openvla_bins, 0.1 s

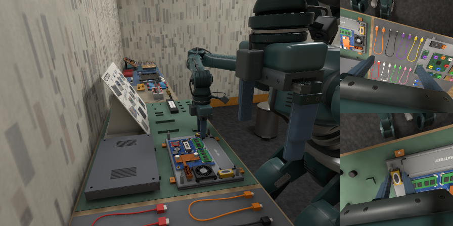R 123 74 810, 5 93 37, 14 36 -92, 30. L 139 23 305, 5 93 37, 15 36 -92, 110. Base. Camera 407, -5 -93 -37

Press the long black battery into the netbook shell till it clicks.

127 122 127 128 128 128 69 128 128 128 128 128 128 255 128 128 128
